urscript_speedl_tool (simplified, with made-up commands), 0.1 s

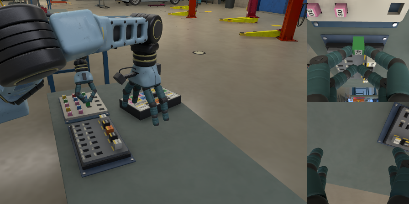R -19 325 589, 0 100 0, -68 0 73, 112, tips 19 -66 131, 19 66 131, -19 66 131, -19 -66 131. L -297 510 1006, 19 90 -40, 90 0 43, 14, tips 19 16 131, 19 -14 131, -19 -7 128, -19 6 128. Base. Camera 599, 1 46 89, 100 -2 0

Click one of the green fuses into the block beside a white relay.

right: speedl(in_tool([0.000, 0.000, 0.000, 0.00, 0.00, 0.00]), a=5)
right: rq_move(0)
right: set_thumb([0.000, 0.000, 0.000])
right: set_index([0.000, 0.000, 0.000])
right: set_middle([0.000, 0.000, 0.000])
right: set_ring([0.000, 0.000, 0.000])
left: speedl(in_tool([-0.156, -0.056, 0.090, 0.00, 0.00, 0.00]), a=5)
left: rq_move(254)
left: set_thumb([0.000, 0.000, 0.000])
left: set_index([0.000, 0.000, 0.000])
left: set_middle([0.000, 0.000, 0.000])
left: set_ring([0.000, 0.000, 0.000])
set_base([0.000, 0.000, 0.00])
